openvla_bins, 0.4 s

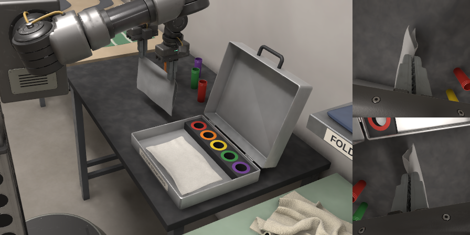R -17 -144 1408, -4 83 56, -83 29 -48, 2. L -128 -240 1543, -4 83 56, 83 -29 48, 2. Base. Camera 863, 6 -83 -55

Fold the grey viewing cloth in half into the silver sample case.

194 123 92 133 98 104 0 171 133 75 135 98 104 0 128 128 128
